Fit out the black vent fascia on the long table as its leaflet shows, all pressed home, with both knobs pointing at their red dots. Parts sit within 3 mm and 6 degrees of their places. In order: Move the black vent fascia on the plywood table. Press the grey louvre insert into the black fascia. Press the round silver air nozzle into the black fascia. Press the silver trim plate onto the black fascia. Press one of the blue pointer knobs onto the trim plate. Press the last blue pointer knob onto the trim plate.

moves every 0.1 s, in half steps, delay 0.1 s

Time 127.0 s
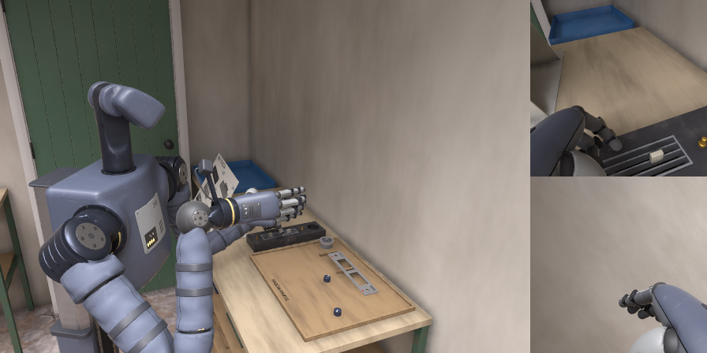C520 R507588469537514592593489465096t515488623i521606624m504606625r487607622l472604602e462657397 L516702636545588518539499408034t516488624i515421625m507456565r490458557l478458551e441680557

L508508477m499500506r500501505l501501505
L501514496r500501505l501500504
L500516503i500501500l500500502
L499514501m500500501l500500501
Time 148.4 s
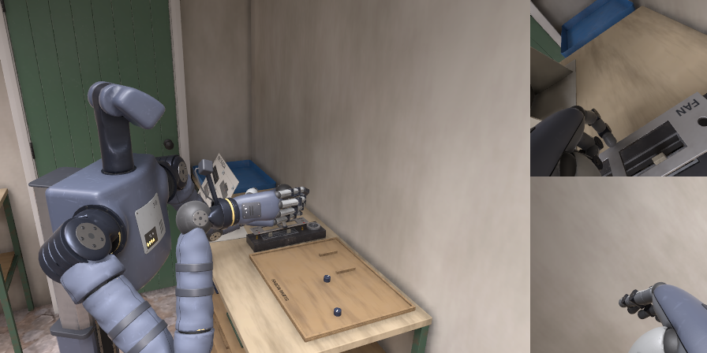C520 R507588469537514592593489465096t515488623i521606624m504606625r487607622l472604602e462657397 L517697638510599504539500408032t516485612i516421613m506455563r490458556l478458551e451669578

L501522499
L500520500
L500518500
L500516500e497500503
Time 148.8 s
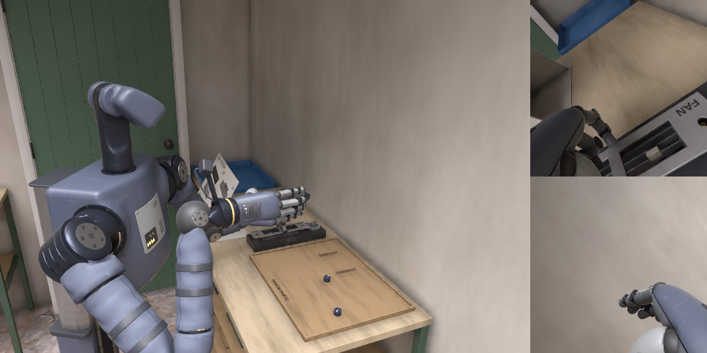C520 R507588469537514592593489465096t515488623i521606624m504606625r487607622l472604602e462657397 L517702638508600503538500407032t516485612i516421613m506455563r490458556l478458551e451669577

L500514500
L500510500
L499506499
L499504499
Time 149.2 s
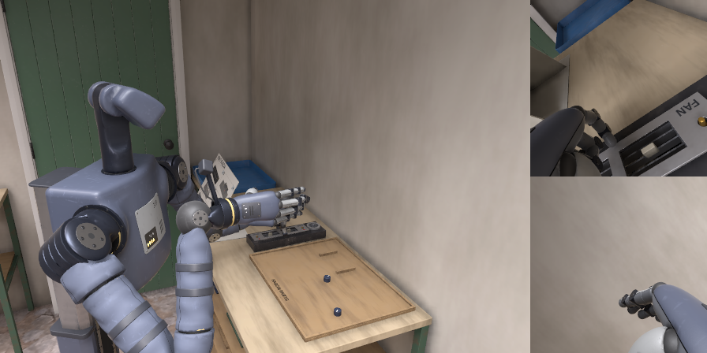C520 R507588469537514592593489465096t515488623i521606624m504606625r487607622l472604602e462657397 L517705638508600503538500407032t516485612i516421613m506455563r490458556l478458551e451669577

hold
L500502500
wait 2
L500500500t501488498i501510498r500499500
L500498500t500496499i500504499r500499500
L500496500t500501501i500499501r500501500
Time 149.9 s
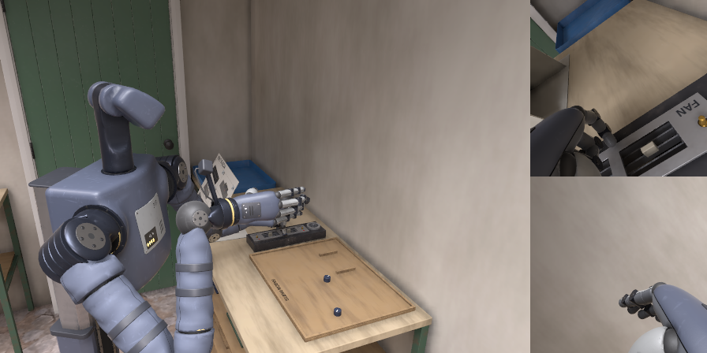C520 R507588469537514592593489465096t515488623i521606624m504606625r487607622l472604602e462657397 L517705638508600504538500407032t516485612i516421613m506455563r490458556l478458551e450669577

L500492500t500502503i500498504r500501500
L500490500
L500488500t500503503i500498502m500501503r500501502l500501502
L500488500t500503501i500498500m500502507r500501503l500501503
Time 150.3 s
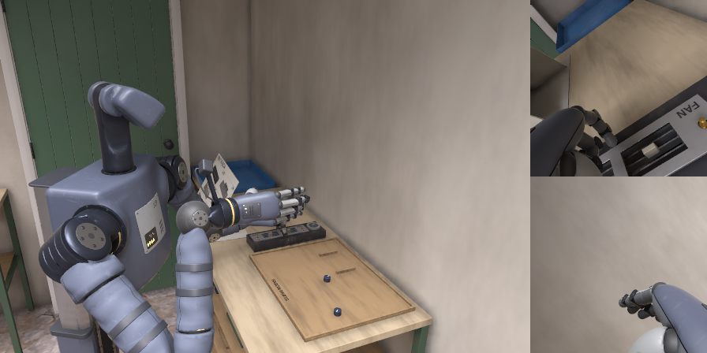C520 R507588469537514592593489465096t515488623i521606624m504606625r487607622l472604602e462657397 L517704638508600503538500407035t516487614i516419616m506455563r490458556l478458551e450669577

L500490500i500497500m500502507r500501507l501503504
Lm500501507r500501506l501501505
Lt499501500m500500505
Lr500499503l500500503
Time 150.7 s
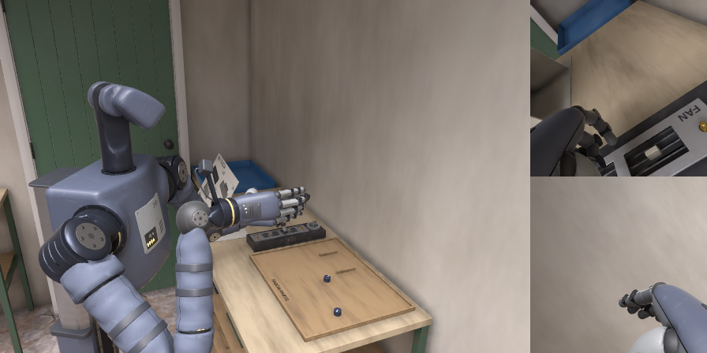C520 R507588469537514592593489465096t515488623i521606624m504606625r487607622l472604602e462657397 L517702638509600503538500407038t516490615i515417617m506457570r490460562l478461555e451669577

Lm500499502r500500502
Lt500498496i500503493r500500502l500500502
L500502500499500501500t502488491i501511491m500500501
L499502499i501511492
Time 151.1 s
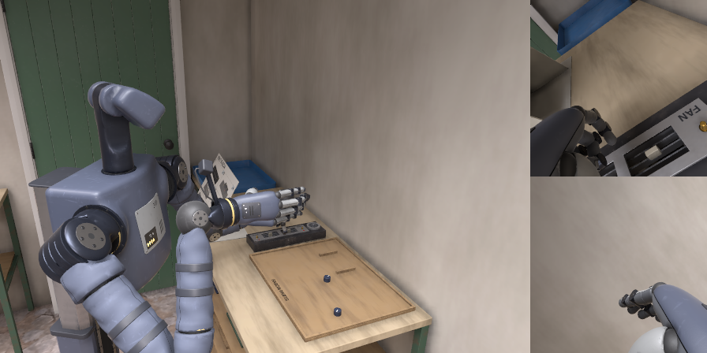C520 R507588469537514592593489465096t515488623i521606624m504606625r487607622l472604602e462657397 L517702638508600503538500407036t515489613i516419613m506456574r490460565l478461559e451669577

L499504499499500504500t501490495i501510497l501500501
L497506500t500499499i501504499
L497504500500500503500t500501499i501506498m500500499r500500499l501500499
L497504500500500503500t500502500i500501500m501500500r500500501l500501500
